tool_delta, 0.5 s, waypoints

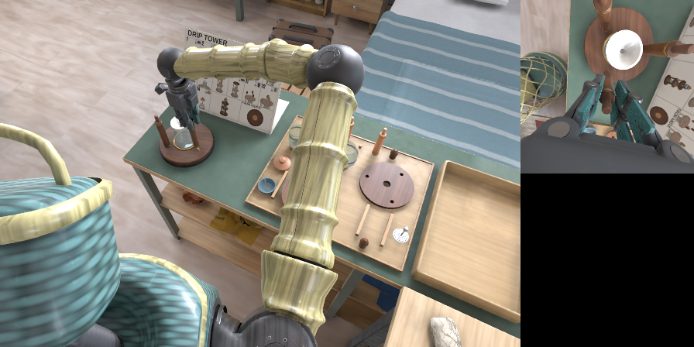R -255 871 779, 0 100 -1, 53 1 85, 21. Camera 1065, -2 84 55, 100 2 0

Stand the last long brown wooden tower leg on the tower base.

R499500507500501500479
